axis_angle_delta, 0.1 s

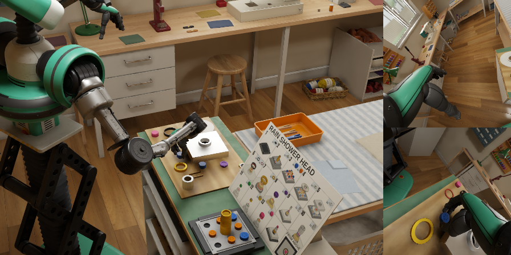R 355 -338 37, 9 -2 -100, 23 97 0, 24, tips 15 26 124, 24 64 125, 6 65 126, -9 40 63, -21 39 57. L 454 88 404, 0 0 -100, -100 0 0, 96, tips 15 12 123, 21 -106 124, 4 -106 125, -13 -107 122, -28 -104 102. Base. Camera -844 -1313 1189, 66 50 -56, 61 -80 0

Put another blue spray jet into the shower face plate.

right position: -1.6 -2.2 2.2; rotation: 0.00 0.02 1.00 0.5; gripper: 0.8; thumb: 0.0 0.5 -0.1; index: 0.0 -0.2 0.0; middle: 0.0 -0.3 -0.2; ring: 0.0 0.0 -0.2; little: 0.0 0.1 -0.2
left position: 0.0 0.0 0.0
base: 0.0 0.0 0.0
